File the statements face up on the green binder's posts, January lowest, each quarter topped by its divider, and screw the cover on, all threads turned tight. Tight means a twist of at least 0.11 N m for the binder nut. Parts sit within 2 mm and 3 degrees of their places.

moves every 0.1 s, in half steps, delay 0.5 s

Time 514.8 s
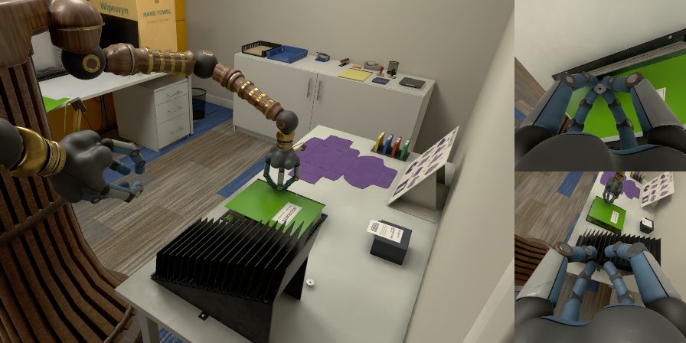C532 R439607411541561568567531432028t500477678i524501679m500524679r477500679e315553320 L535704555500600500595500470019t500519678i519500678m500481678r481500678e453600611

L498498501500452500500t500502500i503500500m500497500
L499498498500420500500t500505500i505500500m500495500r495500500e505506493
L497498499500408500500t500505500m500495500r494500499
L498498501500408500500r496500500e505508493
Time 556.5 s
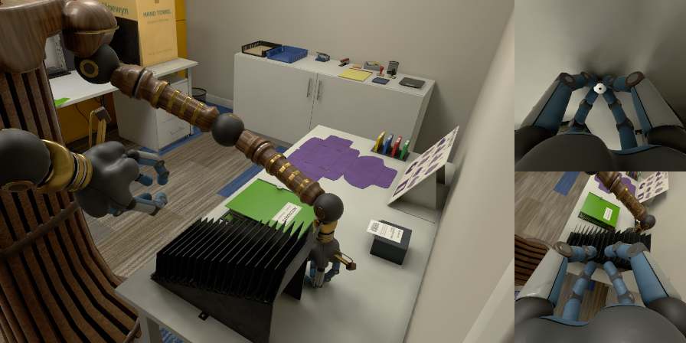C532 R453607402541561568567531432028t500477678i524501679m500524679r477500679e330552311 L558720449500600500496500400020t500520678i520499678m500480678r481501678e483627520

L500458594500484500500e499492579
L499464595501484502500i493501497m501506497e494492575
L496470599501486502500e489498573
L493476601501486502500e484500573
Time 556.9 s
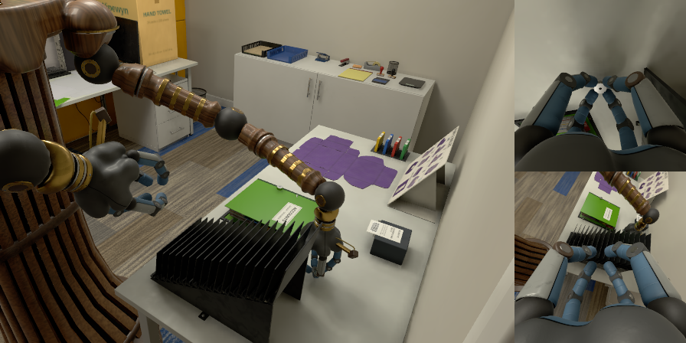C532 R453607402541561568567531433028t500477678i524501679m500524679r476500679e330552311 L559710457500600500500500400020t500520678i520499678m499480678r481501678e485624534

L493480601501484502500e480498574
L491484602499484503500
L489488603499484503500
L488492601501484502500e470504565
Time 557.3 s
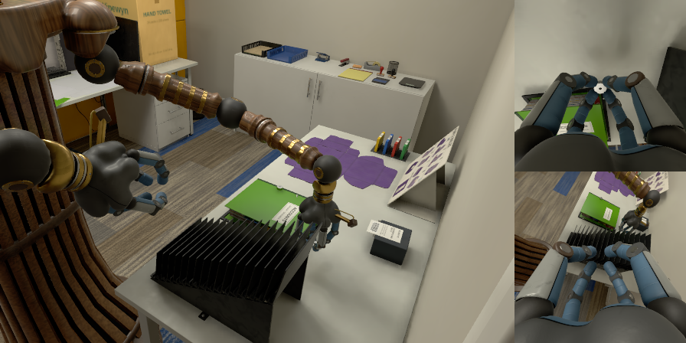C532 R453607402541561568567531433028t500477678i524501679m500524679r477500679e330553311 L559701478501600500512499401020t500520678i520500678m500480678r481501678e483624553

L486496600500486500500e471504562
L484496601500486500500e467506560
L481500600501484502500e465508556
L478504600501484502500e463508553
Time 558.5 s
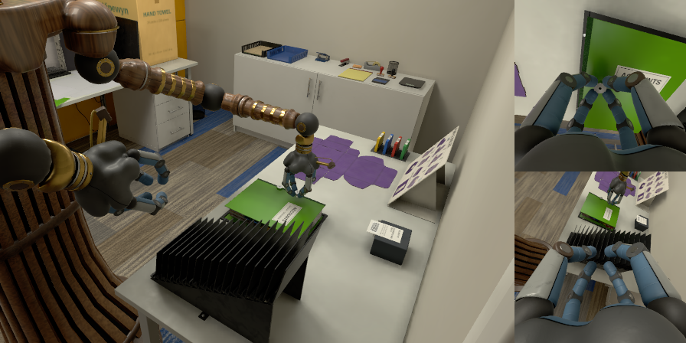C532 R453607403541561568567531432028t500477678i524501679m500524679r476500679e330553311 L549699543500600499544499410020t500520678i520500678m501480678r481500678e458630598

hold
hold
L508500498
L518502492
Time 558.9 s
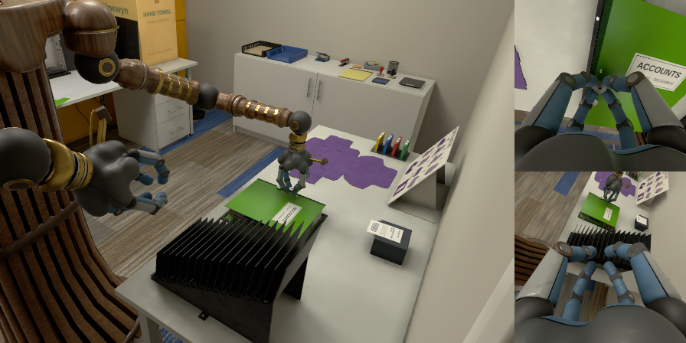C532 R453607403541561568567531432028t500477678i524501679m500524679r476500679e330553311 L546700547500600500545500411020t500520678i520500678m501480678r481500678e456631600

L522502490
L521502493
L513504495
L505506497
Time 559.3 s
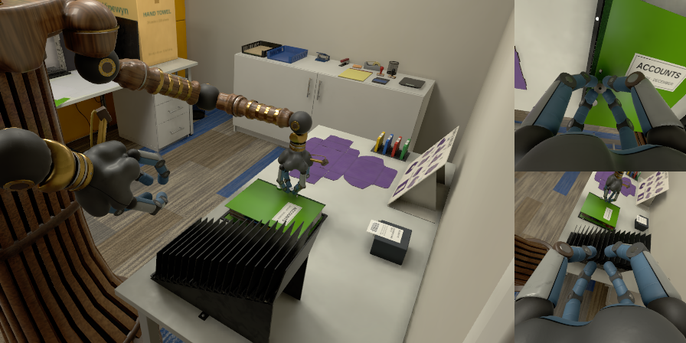C532 R453607403541561568567531432028t500477678i524501679m500524679r477500679e330553311 L546700547500600500545500411020t500520678i520500678m500480678r481501678e457631599

L500506500
L498504501
L497502499
hold
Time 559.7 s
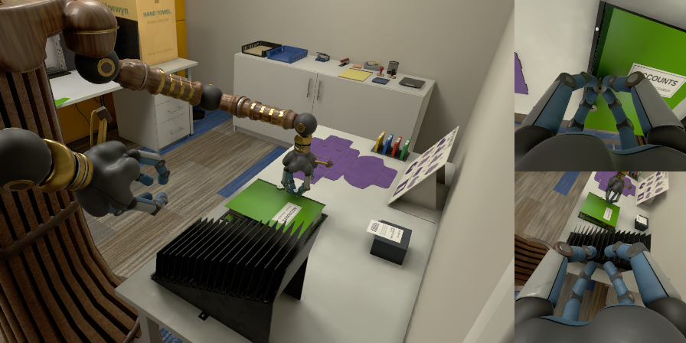C532 R453607403541561568567531432028t500477678i524501679m500524679r477500679e330553311 L552701545500600500545500411020t500520678i520500678m500480678r481501678e460630595

hold
L498498501
Lt500495498i490501495m500508496r508500496
L498500501t500493497i488501494m500510495r511500495
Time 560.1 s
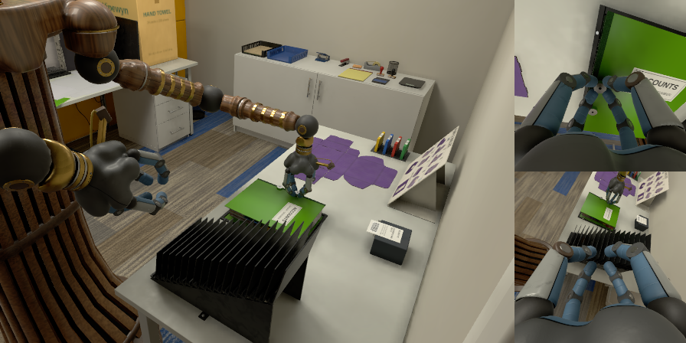C532 R453607403541561568567531432028t500477678i524501679m500524679r477500679e330553311 L552703545500600500545500411020t500520678i520500678m500480678r481501678e460631595

L498500501500506500500t500493496i487501493e506492499
L498500501500540500500r511499494e508482502
L498496501500578500500m501510495
L498498501500594500500i489502494r512498494e511476503
L498496501500596500500
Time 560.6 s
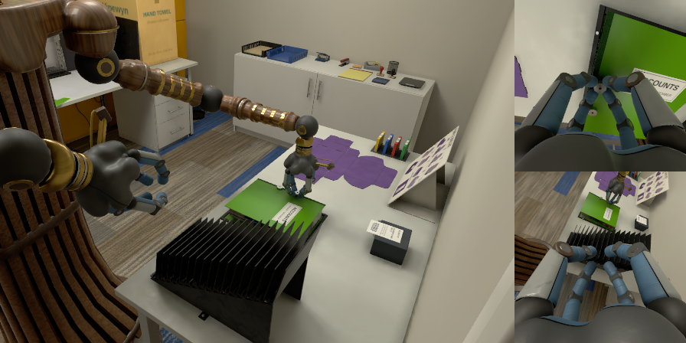C532 R453607403541561568567531432028t500477678i524501679m500524679r477500679e330553311 L552703545500600500545500411019t500520678i519500678m500481678r481501678e460631595

L498496501500596500500e511476503
L498498501498596501500
L498496501498598501500e512476500
L498496501500598500500
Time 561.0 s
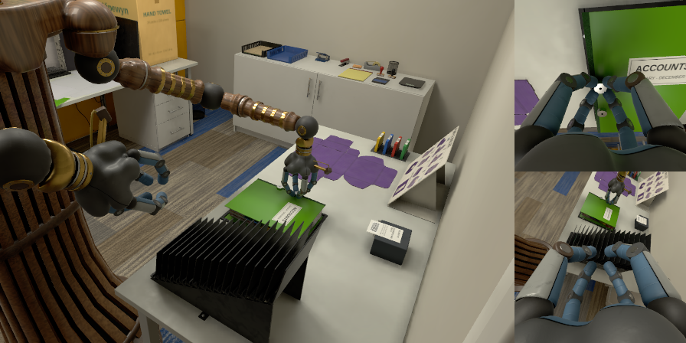C532 R453607403541561568567531432028t500477678i524501679m500524679r477500679e330553311 L552704545500600500498500400019t500519678i519499678m499481678r481501678e461626596

L498498501500596500500e514464501
L498498501500596500500
L498496501500596500500e512474498
L498496501500596500500
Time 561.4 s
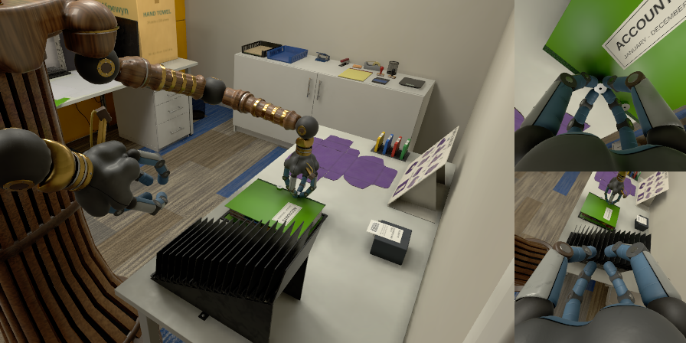C532 R453607403541561568567531432028t500477678i524501679m500524679r477500679e330553311 L552704545500600500431499427019t500520678i519500678m499481678r481501678e463621598

L498498501500596500500e510480497
L498496501500596500500i488503493r511498494
L498496501500596500500
L498498501500596500500e509486495
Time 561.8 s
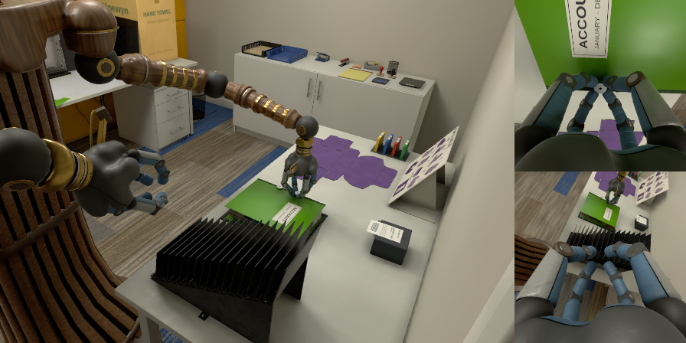C532 R453607403541561568567531432028t500477678i524501679m500524679r477500679e330553311 L552704545500600500400500492019t500520678i519500678m500481678r481501678e465615599

L498496501500596500500
L498496501500596500500
L498496501500596500500e507484496
L498496501500596500500
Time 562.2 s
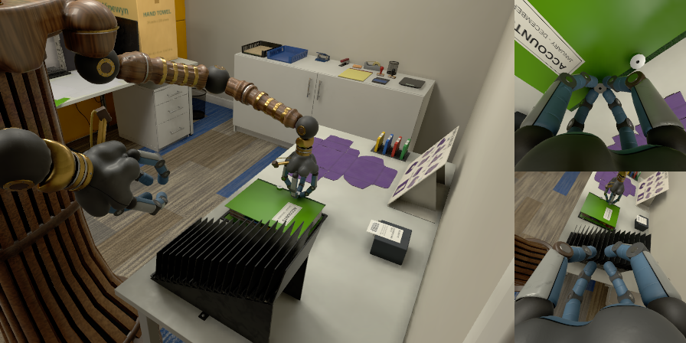C532 R453607403541561568567531432028t500477678i524501679m500524679r477500679e330553311 L552704545500600500421500561019t500520678i519500678m500481678r481501678e465612599

L498498501500596500500
L498496501500596500500e509490492
L498496501502598499500
L498498501502598499500e506490494
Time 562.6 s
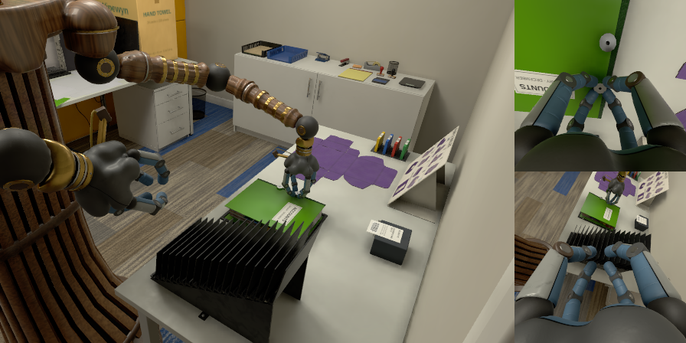C532 R453607403541561568567531432028t500477678i524501679m500524679r477500679e330553311 L552704545500600500482500598019t500519677i519500678m500481678r481501678e466608600

L498496501500594500500
L498496501500592500500e505488497
L498498501500592500500
L498496501500592500500t500494497i489501494m502510494e506492494
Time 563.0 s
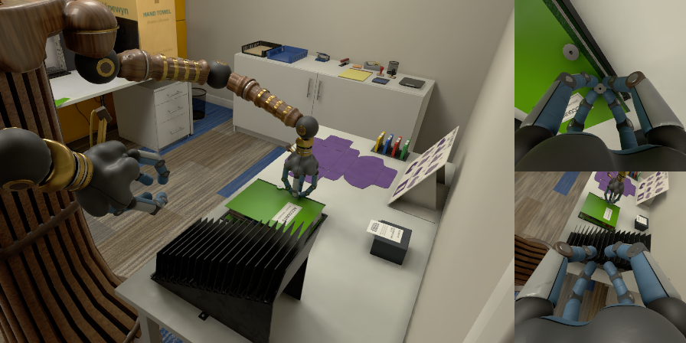C532 R453607403541561568567531432028t500477678i524501679m500524679r477500679e330553311 L552704545500600500553500585019t500519677i519500677m500481678r481500678e467606599

L498496501500592500500
L498498501500592500500e504490495
L498498501500588500500t500495498i491501496m502508496r510499495
L498496501500558500500t500498499i497500498m501503498r504500498
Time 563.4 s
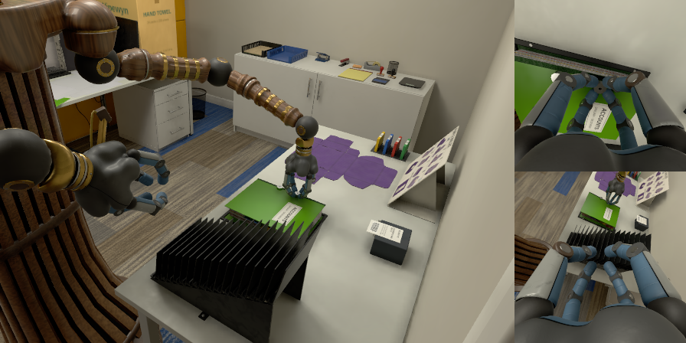C532 R453607403541561568567531432028t500477678i524501679m500524679r476500679e330553311 L552704545500600500596500529019t500519677i519501677m499481678r481501678e468604599

L498496501499522498500t500501500i501500500m500499500r499500500
Li501500500m500499500
L498498501500496500500t500502500i502500500m500498500r499499500
L498498501500464500500t500502500i503500500m500498500r498499500
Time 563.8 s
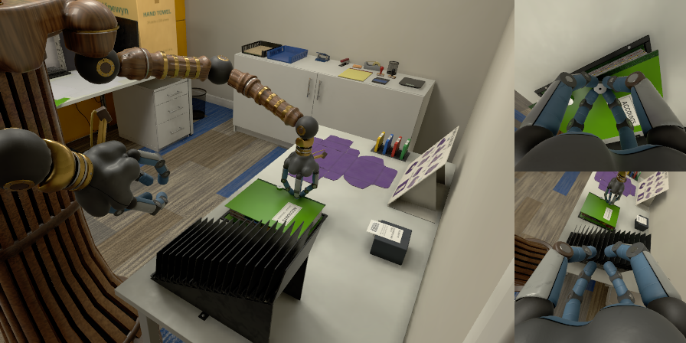C532 R453607403541561568567531432028t500477678i524501679m500524679r476500679e330553311 L552704545500600500592500461019t500519678i519501677m500481678r481501678e468602599

L497498499500428500500t500504500i504500500m500496500r497499499e505506493
L497500499500410500500t500503500m500497500r497500499e502520492
L499500498500406500500e492552493
L497500499500406500500t500501500i501500500m500498500r498500500
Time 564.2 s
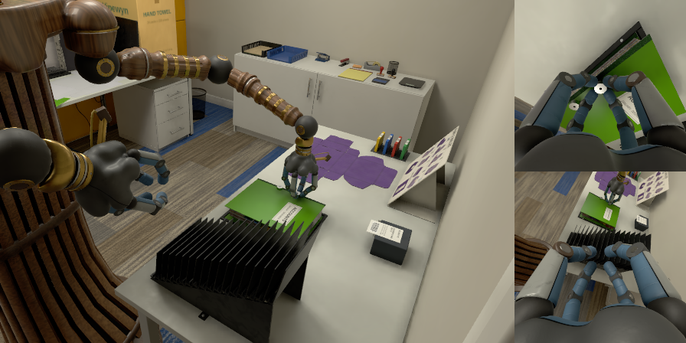C532 R453607403541561568567531432028t500477678i524501679m500524679r477500679e330553311 L552703545500600500588500453023t500521678i520500677m500479678r478501679e468602600

L497498502500408500500t500501501i502500501m500498501r498500501
L498496501500408500500t500502501i502500501
L497498499500406500500i502500501m500498501
L497498499502406499500r499500500e503518489
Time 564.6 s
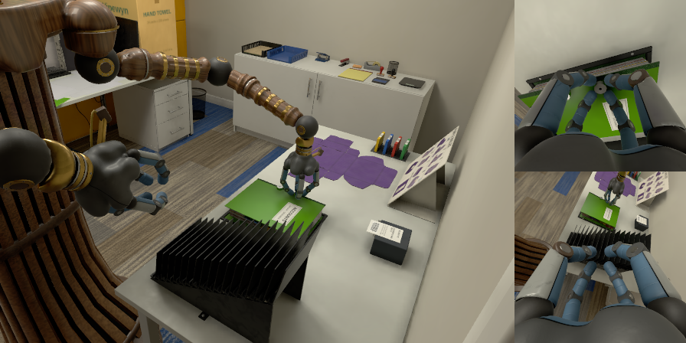C532 R453607403541561568567531432028t500477678i524501679m500524679r477500679e330553311 L552704545500600500599500514029t500525678i524500677m500476678r475500678e467607600

L497498499502406499500
L499498498500406500500e501516490
L497500499500406500500i501500500
L498498501500406500500e501516490
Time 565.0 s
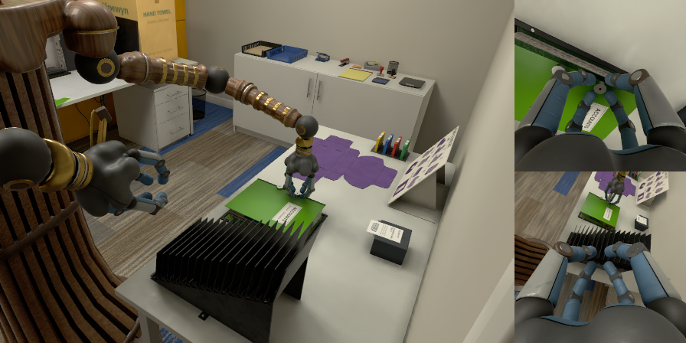C532 R453607403541561568567531432028t500477678i524501679m500524679r477500679e330553311 L552703545500600500566500575033t500526679i526500678m500474679r474500679e465613600

L498498501500404500500
L497498499500402500500e500518491
L497498499500402500500
L498498501500402500500
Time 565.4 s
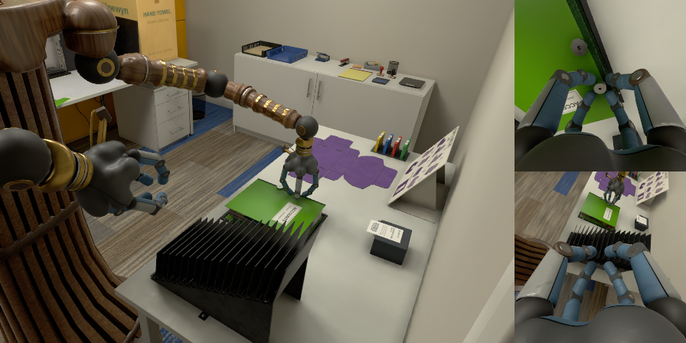C532 R453607403541561568567531432028t500477678i524501679m500524679r477500679e330553311 L552704545500600500500500600034t500527679i526500678m500473679r473500679e464617599

L497498499500402500500e499520489
L499498498500402500500
L497498499500404500500
L498500501500404500500e498522488
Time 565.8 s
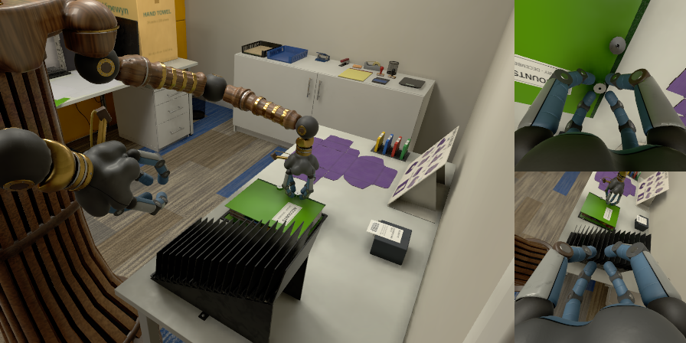C532 R453607403541561568567531432028t500477678i524501679m500524679r477500679e330553311 L552703545500600500432500574034t500527679i527500678m500473679r473500679e463621598

L498500501500402500500
L498498501502402499500
L497498499502402499500e497524486
L497498499500402500500
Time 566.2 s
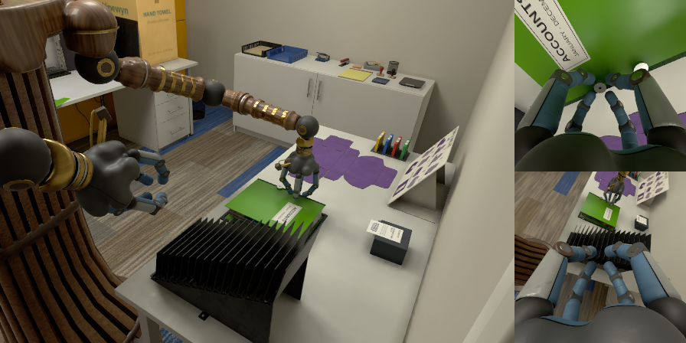C532 R453607403541561568567531432028t500477678i524501679m500524679r477500679e330553311 L552703545499600500400499508034t500527679i527500678m500473679r473500679e461627596

L497498499500402500500e497524483
L497500499500402500500
L498498501502404499500e496526481
L498498501502404499500t500498500i499500500m500502500r501500500
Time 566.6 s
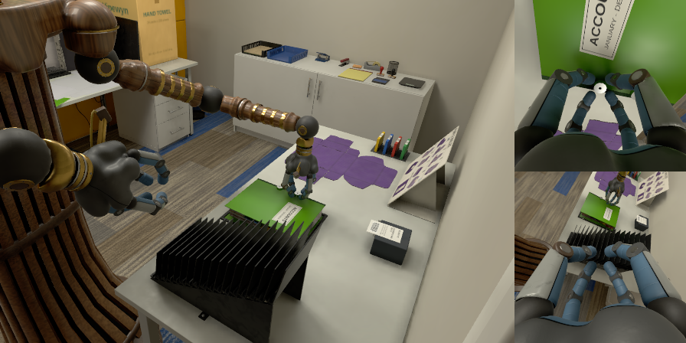C532 R453607403541561568567531432028t500477678i524501679m500524679r477500679e330553311 L552704545500600500422500438034t500527679i527500678m500473679r473500679e460632594

L499498498502402499500t500495500i496500500m500505500r504500500e497524479
L499498498500402500500t500495500
L497498499500428500500t500495500i496500500m500505500r505500500
L496500500502468499500t500495500i496500500m500505500r505500500
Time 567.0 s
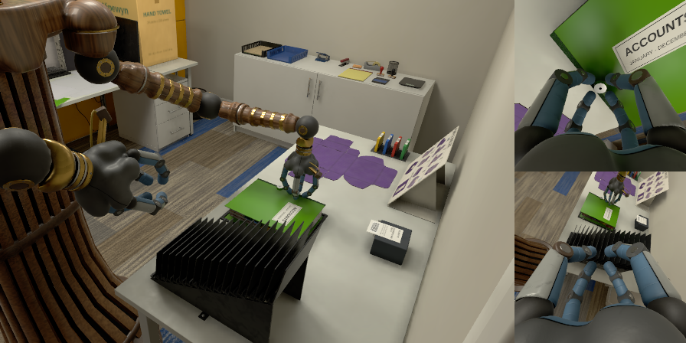C532 R453607403541561568567531432028t500477678i524501679m500524679r477500679e330553311 L552704545500600500485499401034t500527679i527500678m500473679r473500679e458638591

Lt500497500i496500500m500505500r505500500
L498498501t500500499i495500500m500501499r505500500
Lt500497499i499500500m500503499r502500500
Lt500493497i495500497m500508496r506500496
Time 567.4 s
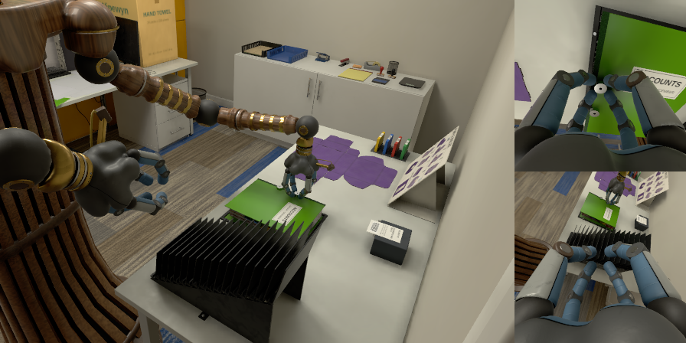C532 R453607403541561568567531432028t500477678i524501679m500524679r476500679e330553311 L552704545500600499550500413024t500521679i523500679m500478679r477500679e457644587

Lt500490496i490500494m500513494r511500493
L498498501500526500500t500489494i487500493m500515492r514500492e506486506
L498498501500568500500
L498498501500594500500m501515492e510470517
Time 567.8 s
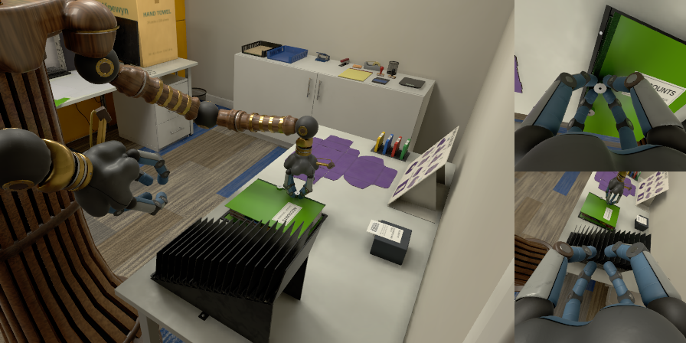C532 R453607403541561568567531432028t500477678i524501679m500524679r477500679e330553311 L552704545500600500552500415021t500520680i521500679m500479679r479500680e457644587

L498496501498600501500r513498493
L498496501498600501500i489502494m503514493e511468515
L498496501498600501500
L498496501500600500500e511468512
L498496501499598498500
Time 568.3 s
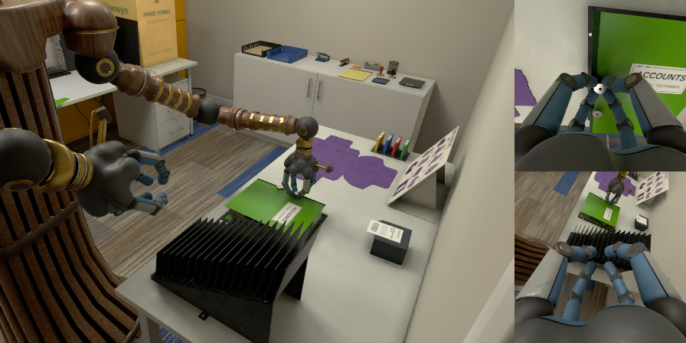C532 R453607403541561568567531432028t500477678i524501679m500524679r477500679e330553311 L552704545500600500512500401018t500519679i519499678m498480679r481502678e458640589

L498496501498596501500e509472508
L498496501498596501500i489503494m504514493r513496493
L498498501500596500500e513470506
L498496501500596500500
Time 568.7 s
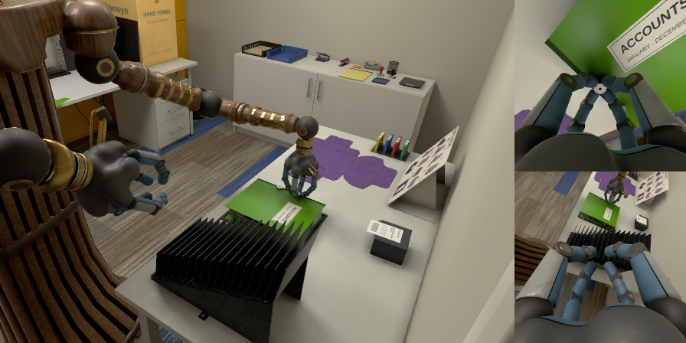C532 R453607403541561568567531432028t500477678i524501679m500524679r476500679e330553311 L552704545500600500440500420018t500519679i519499678m498481679r481501678e460634593

L498496501500596500500
L498498501500596500500r511499494e511474503
L498496501500596500500
L498496501500596500500
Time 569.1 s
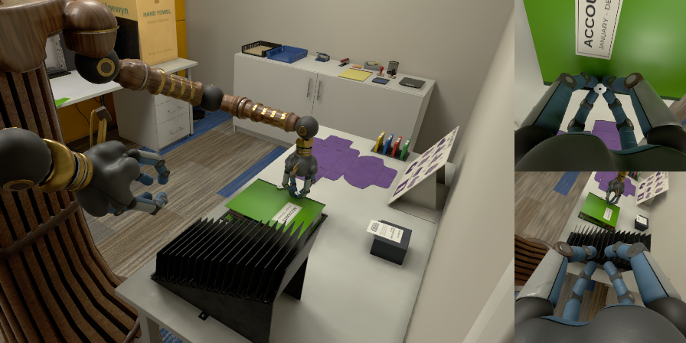C532 R453607403541561568567531432028t500477678i524501679m500524679r477500679e330553311 L552704545500600500402500481018t500519679i520500678m499481679r481500678e461628596

L497498499500596500500e512480498
L497496499500596500500
L497496499500596500500e514464501
L498496501500596500500
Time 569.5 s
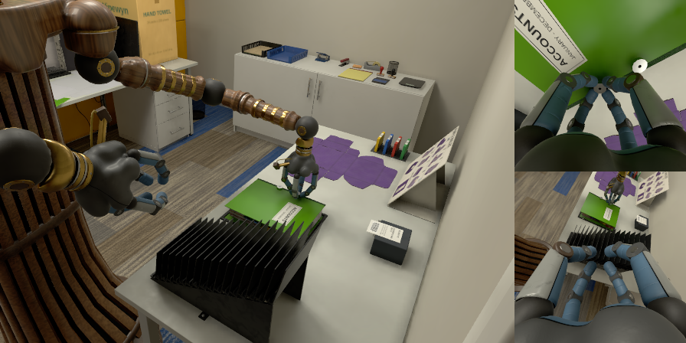C532 R453607403541561568567531432028t500477678i524501679m500524679r477500679e330553311 L552704545500600500415500552019t500519679i520500678m500481679r482499678e462623598

L498496501500596500500e512474498
L498496501500596500500
L498498501500596500500m501514492r511500494
L498496501500596500500e508482498
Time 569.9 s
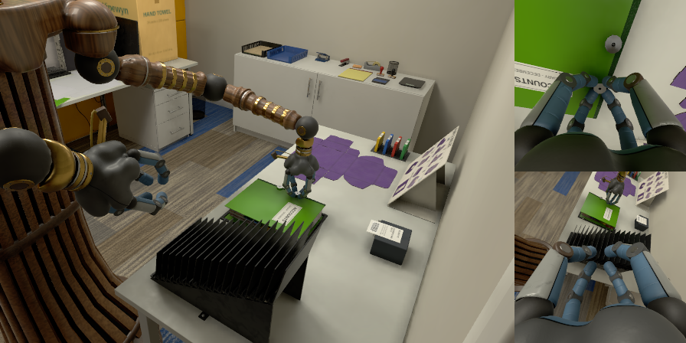C532 R453607403541561568567531432028t500477678i524501679m500524679r477500679e330553311 L552704545500600500471500596018t500519679i520500678m500481679r481499678e464617599

L498496501500596500500
L498496501500596500500
L498496501500596500500e507486496
L498496501500596500500
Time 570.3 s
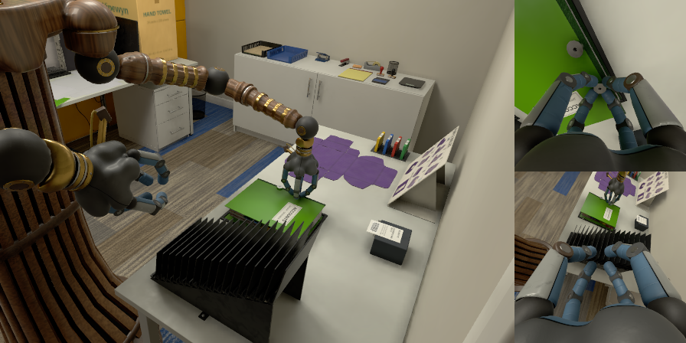C532 R453607403541561568567531432028t500477678i524501679m500524679r477500679e330553311 L552704545500600500543500590018t500519679i520500678m500481679r481499678e465613599

L498496501499596498500e507486496
L498496501499596498500
L498496501500588500500t500494497i492501496m502510495r508500496e510476494
L498496501500552500500t500498499i498500499m501503499r502500499
